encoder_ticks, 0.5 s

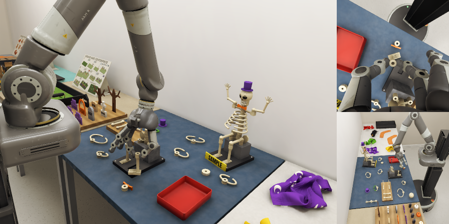R joints 16 30 20 132 -38 43 -110, 381 -20 136, -24 -11 -96, -56 83 4, 12, tips 0 -19 175, 30 96 176, 0 16 177, -30 94 176. Torso joints 834. Base. Camera -13 -755 636, 54 76 -37, 82 -56 5
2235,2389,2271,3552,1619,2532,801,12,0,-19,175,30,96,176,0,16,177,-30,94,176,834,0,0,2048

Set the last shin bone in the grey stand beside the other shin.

2139,2396,2320,3544,1483,2554,661,0,0,-6,170,30,96,176,0,-5,168,-30,94,176,834,0,0,2048
